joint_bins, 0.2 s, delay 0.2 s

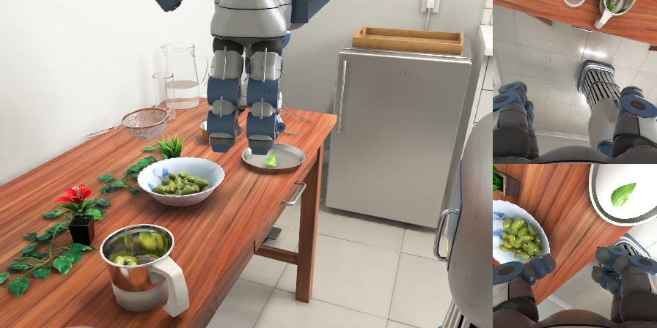R joints -26 74 -50 75 48 45 117, 605 -136 133, 12 10 -99, -81 -57 -16, 45, tips 0 -35 108, 15 33 109, -15 33 109. L joints 1 10 -22 103 -17 61 90, 394 385 384, 0 0 -100, 26 -97 0, 115, tips 0 72 116, 15 -71 117, -15 -71 117. Torso joints 248. Camera 245 757 512, 35 -83 -43, -92 -39 0

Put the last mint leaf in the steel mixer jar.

143 141 118 110 129 140 166 100 128 128 128 128 128 128 128 128 128 128 128 128 128 128 128 128 255 128 128 128 128 128 128 128 128 128 128
